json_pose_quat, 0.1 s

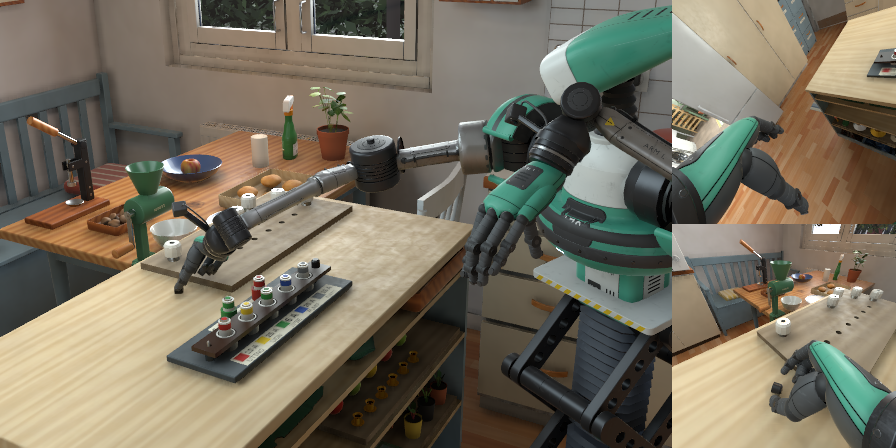R 650 -544 34, 49 -29 -82, -50 -87 1, 22, tips 15 21 124, 16 72 126, 6 43 75, -10 40 66, -21 39 59. L 443 170 298, 0 0 -100, -100 0 0, 96, tips 15 12 123, 21 -106 124, 4 -106 125, -13 -107 122, -28 -104 102. Base. Camera 1123 884 747, -47 -80 -38, -86 52 -2
{"right": {"position": [0.650, -0.544, 0.034], "rotation": [0.081, 0.923, -0.244, 0.287], "gripper": 0.022, "thumb": [0.015, 0.021, 0.124], "index": [0.016, 0.072, 0.126], "middle": [0.006, 0.043, 0.075], "ring": [-0.010, 0.040, 0.066], "little": [-0.021, 0.039, 0.059]}, "left": {"position": [0.443, 0.170, 0.298], "rotation": [0.000, 0.707, -0.707, 0.000], "gripper": 0.096, "thumb": [0.015, 0.012, 0.123], "index": [0.021, -0.106, 0.124], "middle": [0.004, -0.106, 0.125], "ring": [-0.013, -0.107, 0.122], "little": [-0.028, -0.104, 0.102]}, "base": [0.000, 0.000, 0.000]}

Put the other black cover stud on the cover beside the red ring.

{"right": {"position": [0.654, -0.547, 0.020], "rotation": [0.080, 0.921, -0.247, 0.289], "gripper": 0.021, "index": [0.015, 0.072, 0.125], "ring": [-0.010, 0.040, 0.067]}, "left": {"position": [0.443, 0.171, 0.298]}}
